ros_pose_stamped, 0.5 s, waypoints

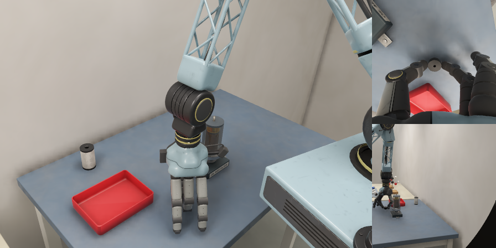R 363 296 830, -1 0 -100, -94 35 1, 32, tips 0 -27 176, 30 95 176, 0 28 178, -30 95 176. Camera -181 629 1453, 73 -43 -53, -48 -87 5
pose: {position: {x: 0.3634, y: 0.2958, z: 0.8296}, orientation: {x: 0.569, y: -0.822, z: -0.002, w: 0.003}}
gripper: {position: 0.0317}
thumb: {thumb_x: 0.0000, thumb_y: -0.0270, thumb_z: 0.1756}
index: {index_x: 0.0303, index_y: 0.0947, index_z: 0.1760}
middle: {middle_x: 0.0000, middle_y: 0.0280, middle_z: 0.1776}
ring: {ring_x: -0.0303, ring_y: 0.0949, ring_z: 0.1764}

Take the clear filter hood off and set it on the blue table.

pose: {position: {x: 0.3761, y: 0.2787, z: 0.8988}, orientation: {x: 0.259, y: -0.966, z: 0.002, w: 0.001}}
gripper: {position: 0.0672}
thumb: {thumb_x: 0.0000, thumb_y: -0.0469, thumb_z: 0.1758}
index: {index_x: 0.0303, index_y: 0.1194, index_z: 0.1609}
middle: {middle_x: 0.0000, middle_y: 0.0461, middle_z: 0.1778}
ring: {ring_x: -0.0303, ring_y: 0.1198, ring_z: 0.1611}
